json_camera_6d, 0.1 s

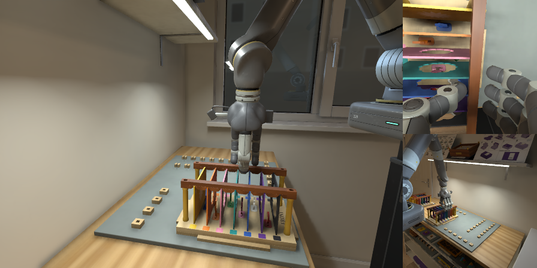R 119 81 616, 1 95 32, 22 -31 92, 26, tips 0 -17 175, 30 33 178, 0 33 178, -30 32 178. Base. Camera 361, 1 -98 -21
{"arm": {"position": [0.119, 0.081, 0.616], "rotation": [-0.976, -0.056, 0.210, 0.217, -0.315, 0.924], "gripper": 0.026, "thumb": [0.000, -0.017, 0.175], "index": [0.030, 0.033, 0.178], "middle": [0.000, 0.033, 0.178], "ring": [-0.030, 0.032, 0.178]}, "base": [0.000, 0.000, 0.000]}

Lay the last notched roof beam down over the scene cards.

{"arm": {"position": [0.124, 0.052, 0.610], "rotation": [-0.976, -0.053, 0.211, 0.216, -0.307, 0.927], "gripper": 0.026, "thumb": [0.000, -0.017, 0.175], "index": [0.030, 0.033, 0.178], "middle": [0.000, 0.033, 0.178], "ring": [-0.030, 0.032, 0.178]}, "base": [0.000, 0.000, 0.000]}
